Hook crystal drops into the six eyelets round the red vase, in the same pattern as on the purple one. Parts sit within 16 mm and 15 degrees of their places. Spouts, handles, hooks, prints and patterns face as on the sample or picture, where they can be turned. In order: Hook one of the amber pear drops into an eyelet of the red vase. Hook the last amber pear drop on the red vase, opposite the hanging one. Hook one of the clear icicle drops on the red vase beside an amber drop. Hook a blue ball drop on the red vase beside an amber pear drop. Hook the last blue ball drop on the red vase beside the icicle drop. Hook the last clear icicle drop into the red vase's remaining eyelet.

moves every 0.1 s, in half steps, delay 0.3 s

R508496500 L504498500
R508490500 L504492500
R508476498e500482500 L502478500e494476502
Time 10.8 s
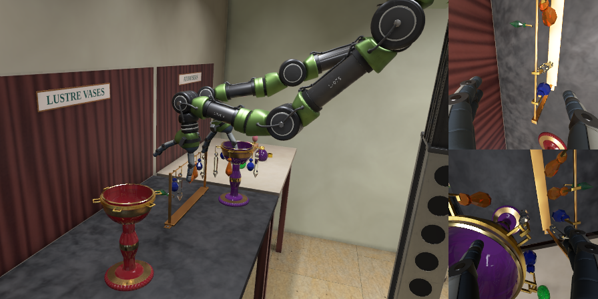C515 R499602601500600500409500542126t500425646i512574647m488574647e565517596 L457601550457588520580548463126t500575645i512426647m488426647e546549510

R510458498e508482500 L502460500e494460502
R510440498e504458500 L502442500e494444502
R512434498e498442502 L504436500e494440502
R510432500e494430502 L504434500e494438502
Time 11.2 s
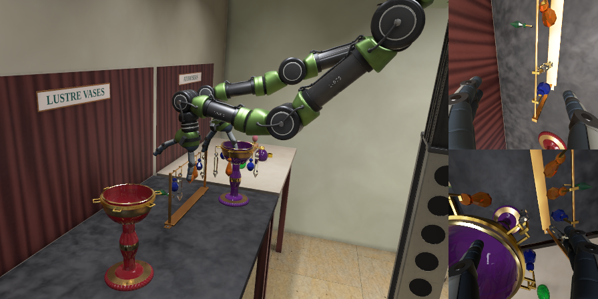C515 R499599601500600500409500542126t500425646i512574647m488574647e565515596 L457599550457588520580548463126t500575645i512426647m488426647e546546510

R510436500e496434502 L504440500e494438502
R510448500e502446502 L502450500e494438502
R510464498e498450502 L502468500e496452502
Re496466502
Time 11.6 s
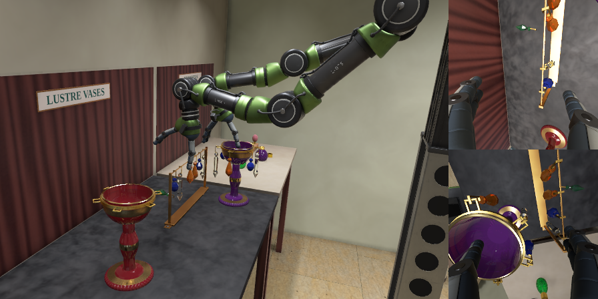C515 R499588601501600500409501542126t500425646i512574647m488574647e565505596 L457588550456588520580548464126t500575645i512426647m488426647e546536510

hold
hold
hold
R508496500
